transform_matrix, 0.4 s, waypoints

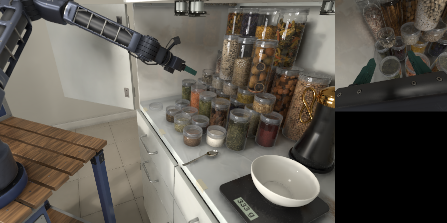R 573 580 196, 54 67 -50, 78 -63 0, 77. Camera 818 -293 453, -33 83 -46, 93 37 0
matrix: 0.311 0.779 0.545 0.573 0.390 -0.627 0.674 0.580 0.867 0.003 -0.499 0.196; gripper: 0.077

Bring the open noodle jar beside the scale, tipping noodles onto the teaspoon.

matrix: 0.310 0.779 0.545 0.607 0.389 -0.627 0.675 0.639 0.868 0.003 -0.497 0.187; gripper: 0.079
